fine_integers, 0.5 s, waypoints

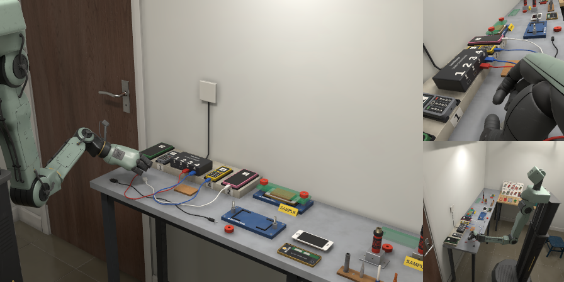R 618 -103 858, 72 -15 -68, -19 -98 2, 9, tips 22 37 128, 24 76 130, 8 53 90, -13 48 80. Base. Camera -976 -1083 1728, 85 37 -38, 40 -92 0
61790,-10254,85777,27875,-2468,12066,852,2213,3682,12832,2373,7613,13044,834,5275,8965,-1336,4819,7991,0,0,0

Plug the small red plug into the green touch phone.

61232,-6109,84139,29000,-1891,10847,844,2219,3661,12835,2372,7621,13040,833,5283,8964,-1334,4819,8002,-3,0,0
